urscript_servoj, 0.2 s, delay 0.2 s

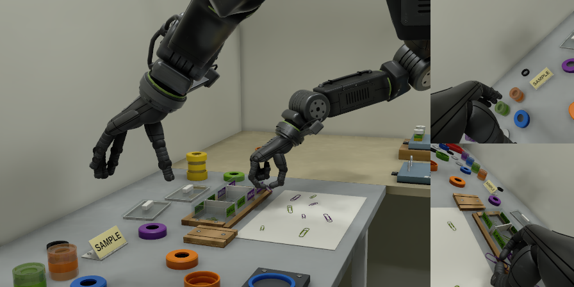R joints 5 45 -45 109 32 -39 20, 386 -130 42, -6 18 -98, 86 51 4, 0, tips 15 29 90, 15 47 92, 5 36 57, -8 35 50, -18 34 46. L joints 60 78 -90 125 30 -51 70, 439 300 182, 0 0 -100, -100 0 0, 81, tips 13 10 103, 18 -89 104, 3 -90 105, -11 -90 102, -24 -88 86. Torso joints 857. Camera 16 1004 385, 39 -90 -20, -92 -39 -3
servoj([0.0797, 0.7829, -0.7815, 1.9085, 0.5579, -0.6828, 0.3502]) # right
rq_move(254) # right
set_thumb([0.015, 0.029, 0.090]) # right
set_index([0.015, 0.047, 0.092]) # right
set_middle([0.005, 0.036, 0.057]) # right
set_ring([-0.008, 0.035, 0.050]) # right
set_little([-0.018, 0.034, 0.046]) # right
servoj([1.0497, 1.3637, -1.5707, 2.1792, 0.5309, -0.8889, 1.2167]) # left
rq_move(0) # left
set_thumb([0.013, 0.010, 0.103]) # left
set_index([0.018, -0.089, 0.104]) # left
set_middle([0.003, -0.090, 0.105]) # left
set_ring([-0.011, -0.090, 0.102]) # left
set_little([-0.024, -0.088, 0.086]) # left
set_torso([0.857])

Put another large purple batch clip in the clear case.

servoj([0.3560, 0.8817, -0.9124, 1.6335, 1.1147, -0.5621, -0.0870]) # right
rq_move(255) # right
set_thumb([0.015, 0.033, 0.088]) # right
set_index([0.016, 0.044, 0.090]) # right
set_middle([0.005, 0.037, 0.056]) # right
set_little([-0.018, 0.034, 0.045]) # right
servoj([1.0491, 1.3645, -1.5710, 2.1798, 0.5302, -0.8885, 1.2171]) # left
